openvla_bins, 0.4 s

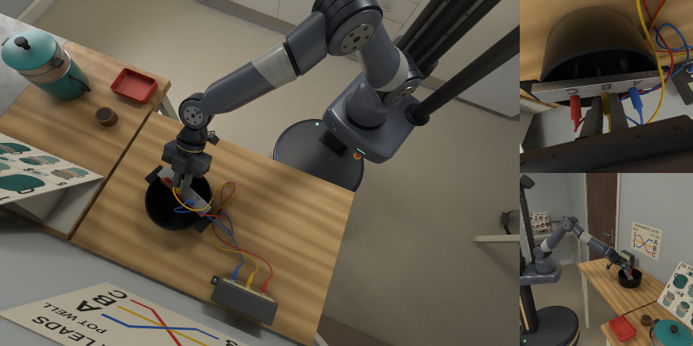R -214 41 632, -34 81 48, 91 41 -5, 13. Base. Camera 751, 7 -29 -95

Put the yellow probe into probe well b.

128 128 127 128 128 128 0 128 128 128
